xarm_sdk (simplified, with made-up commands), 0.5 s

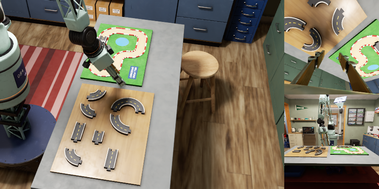R 684 -61 111, 38 26 -89, -55 84 1, 66. Camera 903 -1192 1262, -6 67 -74, 99 14 5
arm.set_servo_cartesian([684.3, -61.0, 111.2, 179.5, 27.5, -147.0])
arm.set_gripper_position(317)

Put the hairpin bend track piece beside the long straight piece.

arm.set_servo_cartesian([733.4, -131.9, 76.1, 180.1, 28.3, -161.7])
